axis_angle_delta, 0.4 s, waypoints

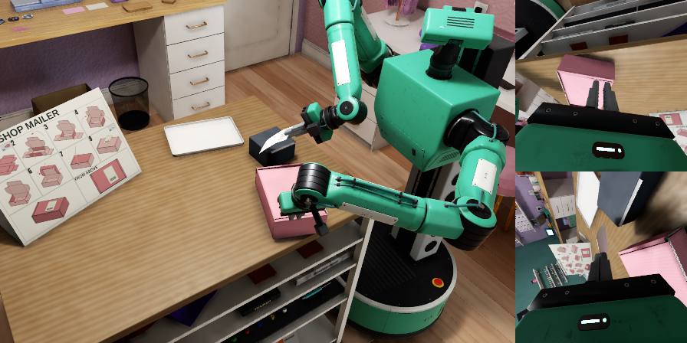R 549 -60 1045, 62 -55 -56, -39 40 -83, 0. L 681 216 1001, -11 -41 -91, 97 -24 -1, 10. Base. Camera 1169 932 1864, -35 -68 -64, -90 44 3

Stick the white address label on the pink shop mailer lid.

right position: 2.2 7.6 -1.1; rotation: 0.00 0.00 1.00 28.8; gripper: 0.0
left position: 0.0 0.0 0.0; gripper: 1.0
base: 0.0 0.0 0.0
